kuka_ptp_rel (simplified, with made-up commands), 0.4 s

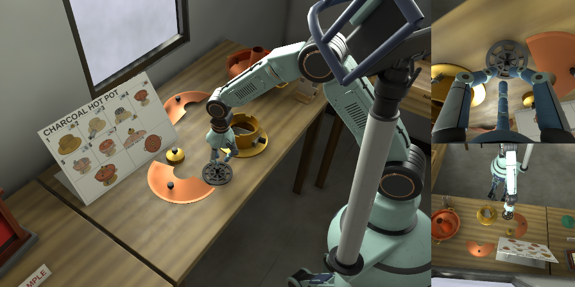R joints -33 33 98 -6 43 -22, 422 281 914, 0 0 -100, 51 86 0, 24, tips 0 -20 147, 17 10 147, -17 10 147. Torso joints 282. Base. Camera -326 750 1888, 60 -36 -71, -52 -86 0

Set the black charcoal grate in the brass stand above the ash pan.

PTP_REL {A1 -0.58, A2 0.79, A3 -1.25, A4 -0.17, A5 0.31, A6 0.16}
GRIP(24.2)
